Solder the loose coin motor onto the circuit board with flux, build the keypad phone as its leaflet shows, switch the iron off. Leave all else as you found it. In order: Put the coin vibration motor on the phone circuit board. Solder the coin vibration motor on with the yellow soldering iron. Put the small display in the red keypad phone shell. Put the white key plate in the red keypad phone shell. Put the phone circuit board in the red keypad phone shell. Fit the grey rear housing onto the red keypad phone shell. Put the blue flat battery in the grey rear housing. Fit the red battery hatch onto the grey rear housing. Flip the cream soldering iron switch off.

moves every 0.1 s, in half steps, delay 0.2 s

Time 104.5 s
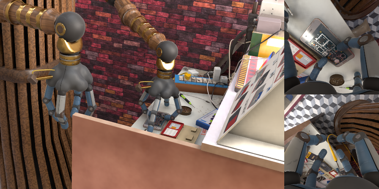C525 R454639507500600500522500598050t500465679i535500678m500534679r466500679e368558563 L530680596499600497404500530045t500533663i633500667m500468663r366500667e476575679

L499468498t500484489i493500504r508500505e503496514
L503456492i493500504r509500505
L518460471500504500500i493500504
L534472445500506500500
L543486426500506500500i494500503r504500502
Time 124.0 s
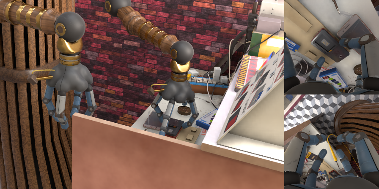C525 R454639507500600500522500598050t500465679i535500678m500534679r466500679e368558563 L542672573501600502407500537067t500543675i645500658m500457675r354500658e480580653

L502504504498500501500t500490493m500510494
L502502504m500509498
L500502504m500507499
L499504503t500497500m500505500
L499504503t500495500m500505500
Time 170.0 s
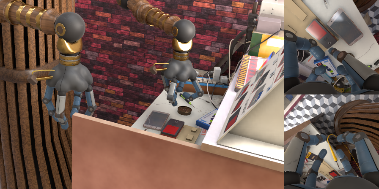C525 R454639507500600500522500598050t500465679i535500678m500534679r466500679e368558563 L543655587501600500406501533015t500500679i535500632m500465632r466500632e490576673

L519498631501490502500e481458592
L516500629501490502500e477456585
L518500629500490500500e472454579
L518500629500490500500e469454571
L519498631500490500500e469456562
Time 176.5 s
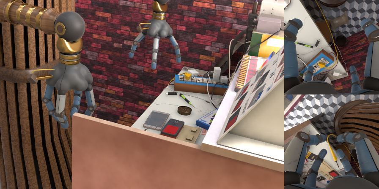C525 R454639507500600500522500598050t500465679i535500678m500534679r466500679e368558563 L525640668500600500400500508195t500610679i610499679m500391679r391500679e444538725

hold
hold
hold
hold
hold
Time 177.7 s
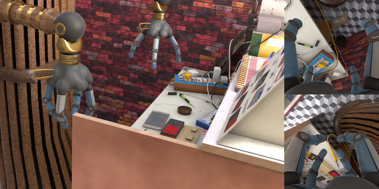C525 R454639507500600500522500598050t500465679i535500678m500534679r466500679e368558563 L525640668500600500400500508195t500610679i610499679m500391679r390500679e444538725

done
